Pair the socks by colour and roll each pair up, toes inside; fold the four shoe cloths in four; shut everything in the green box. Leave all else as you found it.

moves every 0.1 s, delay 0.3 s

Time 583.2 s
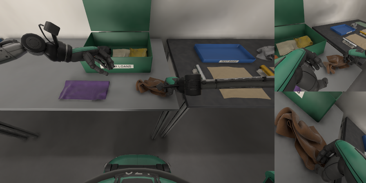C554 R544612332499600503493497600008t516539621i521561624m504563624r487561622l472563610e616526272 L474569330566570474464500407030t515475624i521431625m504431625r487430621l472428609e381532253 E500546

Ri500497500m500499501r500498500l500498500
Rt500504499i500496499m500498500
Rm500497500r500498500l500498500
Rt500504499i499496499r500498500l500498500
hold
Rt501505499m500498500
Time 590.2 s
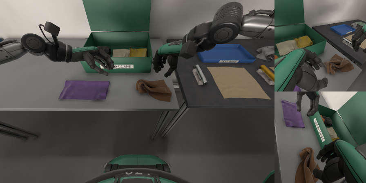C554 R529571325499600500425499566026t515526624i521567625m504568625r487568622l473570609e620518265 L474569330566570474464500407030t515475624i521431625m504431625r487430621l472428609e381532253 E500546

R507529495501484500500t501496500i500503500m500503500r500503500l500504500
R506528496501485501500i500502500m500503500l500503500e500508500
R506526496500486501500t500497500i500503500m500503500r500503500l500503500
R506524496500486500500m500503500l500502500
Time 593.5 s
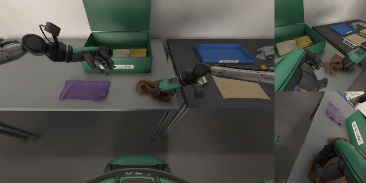C554 R537612323498600500401498515011t517539621i521562624m504566624r487565622l473566609e619534268 L474569330566570474464500407030t515475624i521431625m504431625r487430621l472428609e381532253 E500546

Rt500503499i500497499m500497500r500497500l500497500
R500500500500500501500
Rt500502500i500498500m500498500l500498500
Rt500502500r500499500
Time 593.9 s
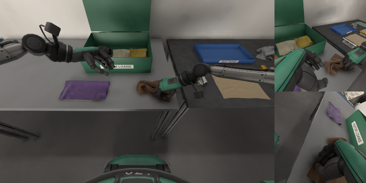C554 R537612323498600500401498515004t517542621i521559624m504563624r487561622l473563609e619534268 L474569330566570474464500407030t515475624i521431625m504431625r487430621l472428609e381532253 E500546

Ri500497500r500499500
Rt500504499i500497499m500498500r500498500l500498500
Ri500496499r500498500
Rm500498500l500498500
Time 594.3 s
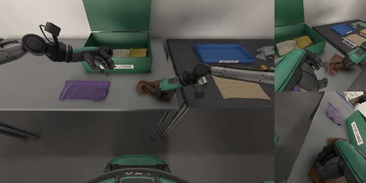C554 R537612323497600500401497515001t517543621i521557624m504560624r487559622l473560609e619534268 L474569330566570474464500407030t515475624i521431625m504431625r487430621l472428609e381532253 E500546

Rt500504499r500498500
Rl500499500
Rt500505499i499495499m500499500l500499500
Rm500498500
R500499500t500505498r500499500l500499500
R500498500t500506498i500494498m500498499r500498500l500498500
R500495500t500507498m500498499
R499492501
R498488502
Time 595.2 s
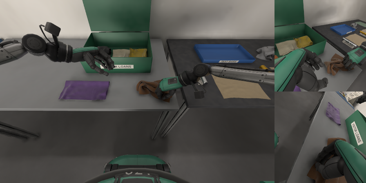C554 R537612323497600500401497515000t516543622i521557625m504557624r487555622l473557609e619534268 L474569330566570474464500407030t515475624i521431625m504431625r487430621l472428609e381532253 E500546

R497485502i499493498m500498500r500499500l500499500
R495481503
R493477505t500507497
R494480504i500492497r500499500l499499500
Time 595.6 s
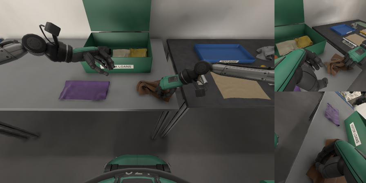C554 R537609324497600500401497515000t516544622i521557625m504556624r487553622l473555609e619533268 L474569330566570474464500407030t515475624i521431625m504431625r487430621l472428609e381532253 E500546

R497490502
hold
hold
Rm500499500
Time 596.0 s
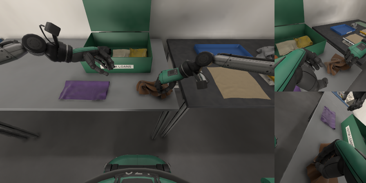C554 R534600326497600500401497515000t516544622i521557625m504555624r487552622l472554609e619531269 L474569330566570474464500407030t515475624i521431625m504431625r487430621l472428609e381532253 E500546

hold
hold
R500500501
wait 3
R495491502500502500500
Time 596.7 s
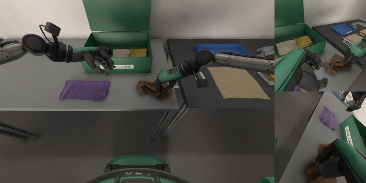C554 R534600326497600500401497515000t516544622i521557625m504555624r487552622l472554609e618531269 L474569330566570474464500407030t515475624i521431625m504431625r487430621l472428609e381532253 E500546

R491482505500503499500
R489478506500503499500e495488507
R490478506500504500500
R491477506500504500500
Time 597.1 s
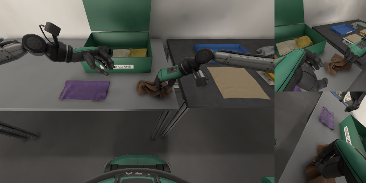C554 R533597327497600500401497517000t516544622i521557625m504555624r487552622l472554609e618530269 L474569330566570474464500407030t515475624i521431625m504431625r487430621l472428609e381532253 E500546

R492477505500504499500
R492477504500504499500
R493477504500504500500
R493476503500503500500
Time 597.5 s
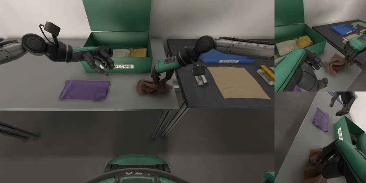C554 R528586329498600500403498523000t516544622i521557625m504555624r487552622l472554609e616525272 L474569330566570474464500407030t515475624i521431625m504431625r487430621l472428609e381532253 E500546

R494476503499503499500e496487503
R495476503499504499500
R495476503500504499500
R495477502500504500500
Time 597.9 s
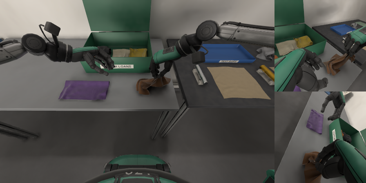C554 R525576331499600500404499528000t516544622i521557625m504555624r487552622l472554609e614521273 L474569330566570474464500407030t515475624i521431625m504431625r487430621l472428609e381532253 E500546

R496478502500504500500
R498486501
R499494500m500499499
hold
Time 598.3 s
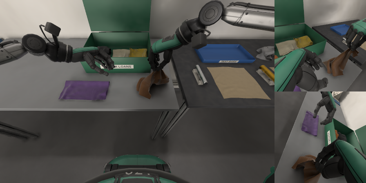C554 R524567332500600500406500534000t516544622i521557625m504555624r487552622l472554609e613517274 L474569330566570474464500407030t515475624i521431625m504431625r487430621l472428609e381532253 E500546

hold
hold
hold
hold
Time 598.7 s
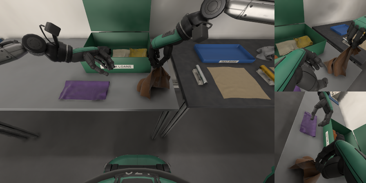C554 R523565332500600500406500534000t516544622i521557625m504555624r487552622l472554609e613516274 L474569330566570474464500407030t515475624i521431625m504431625r487430621l472428609e381532253 E500546

hold
R500495499500504500500
R499490499500508500500
R498486498500511500500
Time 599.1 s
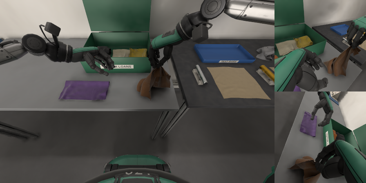C554 R523565332500600500406500534000t516544622i521557625m504555624r487552622l472554609e613516274 L474569330566570474464500407030t515475624i521431625m504431625r487430621l472428609e381532253 E500546

R498484498500512500500e500486495
R498482498500514500500
R497480498500515499500
R497479498500516499500
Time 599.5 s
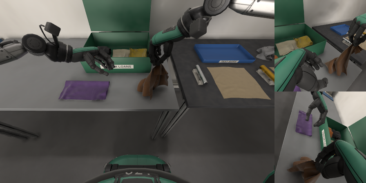C554 R523560331500600500412500548000t516544622i521557625m504555624r487552622l472554609e613512272 L474569330566570474464500407030t515475624i521431625m504431625r487430621l472428609e381532253 E500546

R497478498500516500500
R498478498500517500500
R498477498500517500500
R497478498500517500500
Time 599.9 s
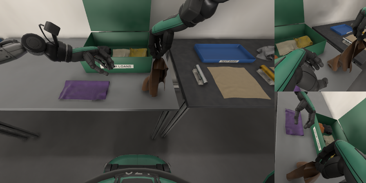C554 R522552331500600500424500565000t516544622i521557625m504555624r487552622l472554609e613507271 L474569329566570474464500407030t515475624i521431625m504431625r487430621l472428609e381532253 E500546

R497478497500517500500e492480497
R497479497500517499500e491480498
R497480498500516499500e490482499
R498482499500514500500
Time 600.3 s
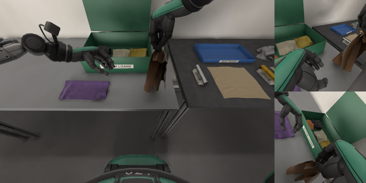C554 R521543330500600500442500582000t516544622i521557625m504555624r487552622l472554609e611502270 L474569330566570474464500407030t515475624i521431625m504431625r487430621l472428609e381532253 E500546

R499483499500513500500
R499485498500511500500
R498488498500509500500
R499493499500505500500
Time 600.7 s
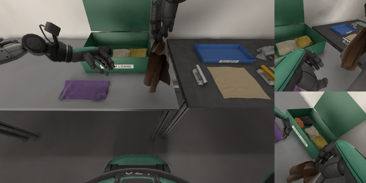C554 R520535329500600500462500593000t516544622i521557625m504555624r487552622l472554609e607494269 L474569330566570474464500407030t515475624i521431625m504431625r487430621l472428609e381532253 E500546

hold
R500499500
hold
hold
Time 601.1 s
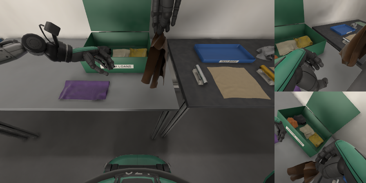C554 R519531328500600500473500596000t516544622i521557625m504555624r487552622l472554609e605490269 L474569330566570474464500407030t515475624i521431625m504431625r487430621l472428609e381532253 E500546

hold
hold
hold
hold
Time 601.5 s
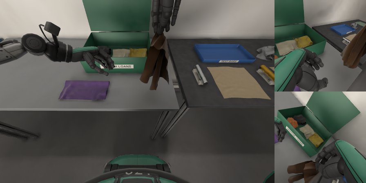C554 R519530328500600500473500596000t516544622i521557625m504555624r487552622l472554609e605490269 L474569330566570474464500407030t515475624i521431625m504431625r487430621l472428609e381532253 E500546

R500500500500501500500
hold
hold
hold
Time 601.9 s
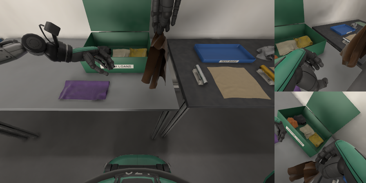C554 R519530328500600500473500596000t516544622i521557625m504555624r487552622l472554609e605490269 L474569330566570474464500407030t515475624i521431625m504431625r487430621l472428609e381532253 E500546

hold
hold
hold
hold
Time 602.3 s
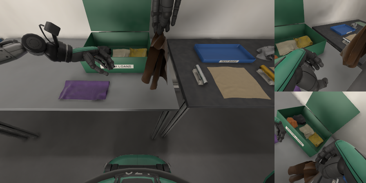C554 R519530328500600500473500596000t516544622i521557625m504555624r487552622l472554609e604490269 L474569330566570474464500407030t515475624i521431625m504431625r487430621l472428609e381532253 E500546

hold
hold
hold
hold
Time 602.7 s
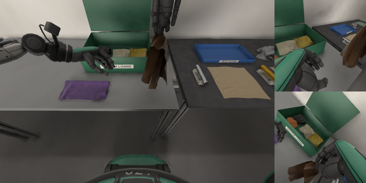C554 R519530328500600500473500596000t516544622i521557625m504555624r487552622l472554609e604490269 L474569330566570474464500407030t515475624i521431625m504431625r487430621l472428609e381532253 E500546

hold
hold
hold
hold
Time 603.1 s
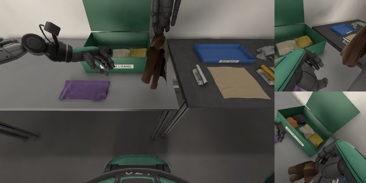C554 R519530328500600500473500596000t516544622i521557625m504555624r487552622l472554609e604490269 L474569330566570474464500407030t515475624i521431625m504431625r487430621l472428609e381532253 E500546

hold
hold
hold
hold
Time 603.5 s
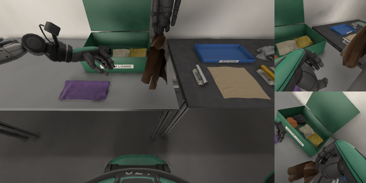C554 R519530328500600500473500596000t516544622i521557625m504555624r487552622l472554609e604490269 L474569330566570474464500407030t515475624i521431625m504431625r487430621l472428609e381532253 E500546

hold
hold
hold
hold
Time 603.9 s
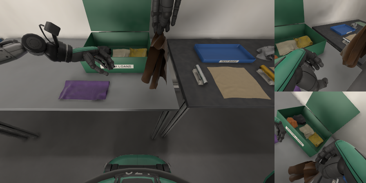C554 R519530328500600500473500596000t516544622i521557625m504555624r487552622l472554609e604490269 L474569330566570474464500407030t515475624i521431625m504431625r487430621l472428609e381532253 E500546

hold
hold
hold
hold
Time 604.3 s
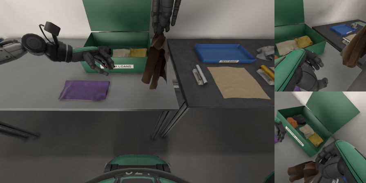C554 R519530328500600500473500596000t516544622i521557625m504555624r487552622l472554609e604490269 L474569330566570474464500407030t515475624i521431625m504431625r487430621l472428609e381532253 E500546

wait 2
L504500502499501497500
L509501504497502495500i500501500m500501500l500501500
L512501505496503494500t500496499
L515501505496503493500t500499500r500501500l500501500
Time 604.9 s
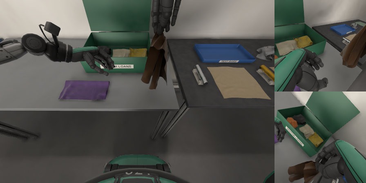C554 R519530328500600500473500596000t516544622i521557625m504555624r487552622l472554609e604490269 L475569330567569473463500407030t515475624i521431625m504431625r487430621l472428609e381533254 E500546

L517502506496503492500t500497500
L518502506496503491500t500494499i500503500m500501500r500501500l500501500
L519502505495504490500t499500500i500499500
L520503504495504490500t500496499i500502500m500502500r500501500l501501500
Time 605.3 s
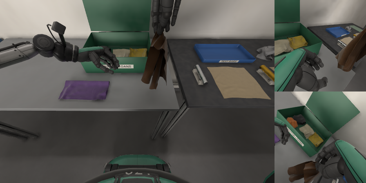C554 R519531328500600500473500596000t516544622i521557625m504555624r487552622l472554609e604490269 L480569332572561467459498409027t515474624i521431625m504431625r487431621l472428609e383535258 E500546

L521503503495503490500t500503501i500500501m500501500
L521504501495503490500i500501500r500501500l500501500
L520504499495504490500
L520504498495504491500r500501500l500501500
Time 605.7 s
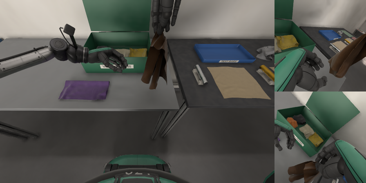C554 R519530328500600500473500596000t516544622i521557625m504555624r487552622l472554609e604490269 L488569333578547458454498411023t515470623i521433625m504433625r487432621l472429609e388541265 E500546

L518504496495503492500
L516504495496503492500e511521503
L513504495497502493500e510521500
L511503495497502494500e508517499
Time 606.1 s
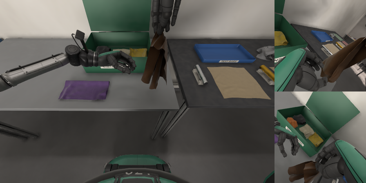C554 R519530328500600500473500596000t516544622i521557625m504555624r487552622l472554609e604490269 L497570333581533451448499414025t515473624i521433625m504433625r487433621l472430609e393548270 E500546

L506501496
L502501498499500499500
hold
hold
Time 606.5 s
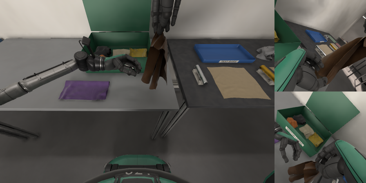C554 R519531328500600500473500596000t516544622i521557625m504555624r487552622l472554609e604490269 L502572331582522447445500416025t515473624i521433625m504433625r487433621l473431609e398556270 E500546

L503500498
L507501495e502505499
L510502492e503508498
L511502492e503507498
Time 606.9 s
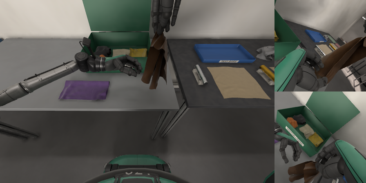C554 R519531328500600500473500596000t516544622i521557625m504555624r487552622l472554609e604490269 L503572330582522447446500416025t515473624i521433625m504433625r487433621l473431609e398556270 E500546

L511502492
L511502492
L510502492
L508501494
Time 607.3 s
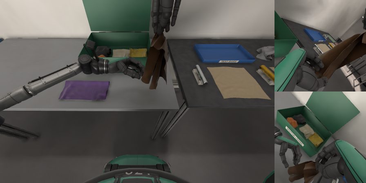C554 R519531329500600500473500596000t516544622i521557625m504555624r487552622l472554609e604490269 L507573327582522447446500416025t515473624i521433625m504433625r487433621l473431609e399559270 E500546

L504500496
hold
L500500500
hold
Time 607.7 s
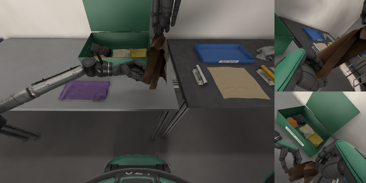C554 R519531329500600500473500596000t516544622i521557625m504555624r487552622l472554609e604490269 L511573325582522447446500416025t515473624i521433625m504433625r487433621l473431609e400560270 E500546

hold
hold
hold
hold
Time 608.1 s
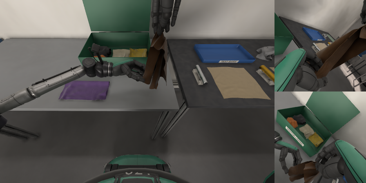C554 R519531329500600500473500596000t516544622i521557625m504555624r487552622l472554609e604490269 L511574325582522447446500416025t515473624i521433625m504433625r487433621l473431609e400560270 E500546

L500500499t500497500i500503500m500503500r500503500l500503500
L500500498t500497499i500501500m500501500r500505500l500505500
L501500498t501492498i500503499m500502499l500505500
L501500498t500497500i500503500m500504500
Lt500499500i500501500m500501500r500502500l500502500
Lt500496499i500502500m500501500r500502500l500502500
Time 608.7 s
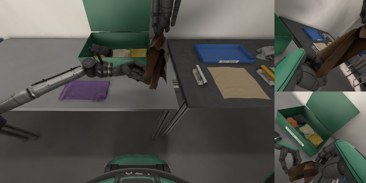C554 R519531329500600500473500596000t516544622i521557625m504555624r487552622l472554609e604490269 L511574324582522447446500416019t515469624i521435625m504435625r487437621l472435609e399560270 E500546

Lt499499501i500502501m500503501r500503500l500503500
Lt499499501i500503501r500505500l500504500
Lt499499501i500504500m500504500l500504500
Lt500496500i500506499m500506499r500505500l500504500
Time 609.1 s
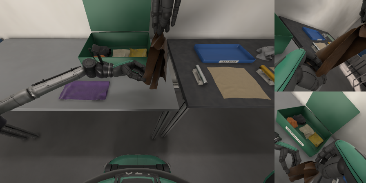C554 R519531329500600500473500596000t516544622i521557625m504555624r487552622l472554609e604490269 L511574324582522447446500416014t516466623i521437625m504437625r487439621l472437609e399560270 E500546

Lt500495500i500506500m500506500r500505500l500504500
Lt500496500m500505500r500505500l500504500
Lt500496500i500505500m500505500r500505500l500504500
Lt500495500i500506500m500505500r500505500l500504500
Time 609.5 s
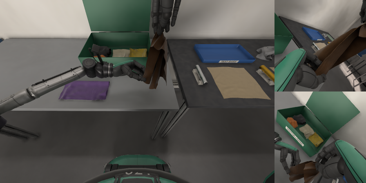C554 R519531329500600500473500596000t516544622i521557625m504555624r487552622l472554609e604490269 L511574324582522447446500416006t515464624i521443625m504443625r487445622l472442609e399560270 E500546

Li500506499m500505500r500504500l500505500
Lt500494500i500507499m500505500r500503500l501505500
Li500505498m500503499
Lt501490497i499506498m500503498
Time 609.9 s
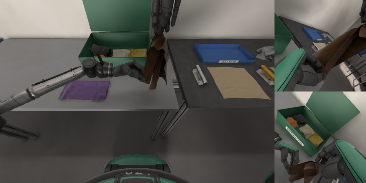C554 R519531329500600500473500596000t516544622i521557625m504555624r487552622l472554609e604490269 L511574324582522447446500416000t515461625i521447626m504449626r487451622l472447609e399560270 E500546

Lt501483494i499509497m500505497
Lt502479492i498511496m501506497
hold
Lt502480493
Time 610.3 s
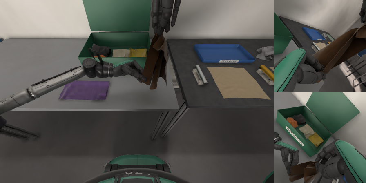C554 R519531329500600500473500596000t516544622i521557625m504554624r487552622l472554609e604490269 L511574324582522447446500416000t515462626i521449626m504450626r487453622l473451609e399560270 E500546

hold
hold
hold
hold
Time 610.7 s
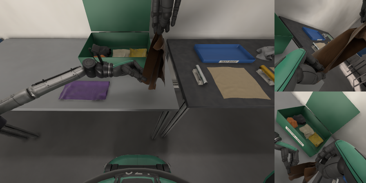C554 R519531329500600500473500596000t516544622i521557625m504554624r487552622l472554609e604490269 L511574324582522447446500416000t514461626i520450626m505451626r487453622l473452609e399560270 E500546

hold
hold
hold
hold
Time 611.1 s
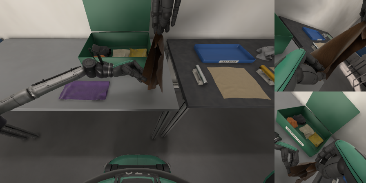C554 R519531329500600500473500596000t516544622i521557625m504554624r487552622l472554609e604490269 L511574324582522447446500416000t514461626i520450626m505451626r487453622l473452609e399560270 E500546

hold
hold
hold
hold
